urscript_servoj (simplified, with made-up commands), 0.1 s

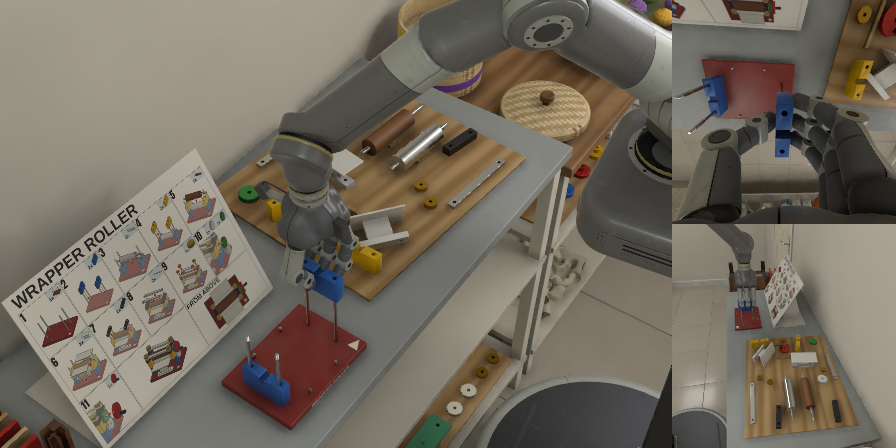R joints -55 44 -25 98 9 51 104, 519 326 170, -1 -3 -100, -15 -99 3, 14, tips 0 -21 175, 30 17 178, 0 17 178, -30 17 178. Torso joints 911. Base. Camera -48 1265 1397, 34 -61 -71, -88 -47 -2
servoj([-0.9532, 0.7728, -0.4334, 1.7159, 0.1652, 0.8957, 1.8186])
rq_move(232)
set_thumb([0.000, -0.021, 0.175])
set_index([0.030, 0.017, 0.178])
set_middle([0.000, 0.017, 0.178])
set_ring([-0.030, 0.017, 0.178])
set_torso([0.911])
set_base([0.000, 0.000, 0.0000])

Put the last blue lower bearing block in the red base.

servoj([-0.9489, 0.7885, -0.4274, 1.7126, 0.1760, 0.8813, 1.8189])
rq_move(255)
set_thumb([0.000, 0.002, 0.165])
set_index([0.030, 0.006, 0.173])
set_middle([0.000, 0.003, 0.173])
set_ring([-0.030, 0.005, 0.174])
set_base([0.000, 0.000, -0.0001])
